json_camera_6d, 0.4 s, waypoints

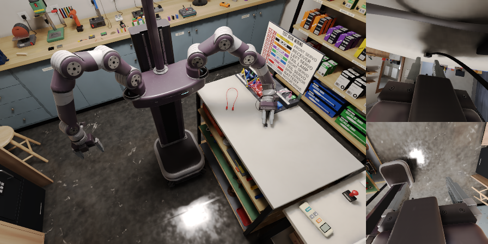R -477 160 1022, 8 62 78, -93 33 -17, 94. L 507 1 1168, -7 100 -6, 99 6 -12, 33. Base. Camera 978, -8 -63 -78
{"right": {"position": [-0.477, 0.160, 1.022], "rotation": [0.362, 0.709, -0.605, -0.929, 0.329, -0.170], "gripper": 0.094}, "left": {"position": [0.507, 0.001, 1.168], "rotation": [0.120, 0.071, 0.990, 0.990, 0.060, -0.125], "gripper": 0.033}, "base": [0.000, 0.000, 0.000]}

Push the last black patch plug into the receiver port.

{"right": {"position": [-0.477, 0.160, 1.022], "rotation": [0.362, 0.709, -0.606, -0.929, 0.329, -0.170], "gripper": 0.094}, "left": {"position": [0.508, 0.008, 1.176], "rotation": [0.121, 0.070, 0.990, 0.990, 0.058, -0.125], "gripper": 0.033}, "base": [0.000, 0.000, 0.000]}
